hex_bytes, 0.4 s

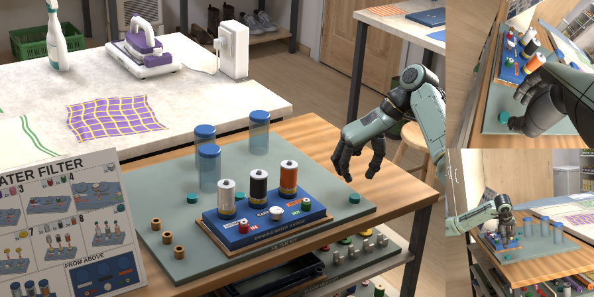R 337 826 1337, -1 100 0, -99 -1 -11, 35, tips 20 29 149, 30 83 150, 8 84 150, -13 48 80. Base. Camera 927, 0 49 87, 100 0 0

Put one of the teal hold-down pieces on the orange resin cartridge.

8007EB9877FF8057EDB14800800800800800800800800800800800800800800800
